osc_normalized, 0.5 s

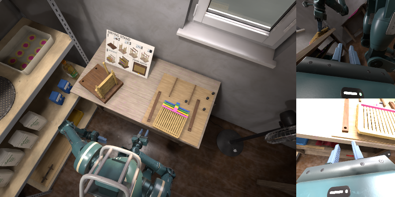R 370 31 542, 83 7 -55, 27 -92 29, 37. L 167 298 393, 17 -98 4, -58 -13 -81, 23. Base. Camera 179 -98 1850, 31 16 -93, 47 -88 0

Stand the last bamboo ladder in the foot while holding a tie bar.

[0.250, 0.062, 0.191, 0.380, 0.206, -0.235, 0.33, 0.000, 0.000, 0.000, 0.000, 0.000, 0.000, 0.59, 0.000, 0.000, 0.000]
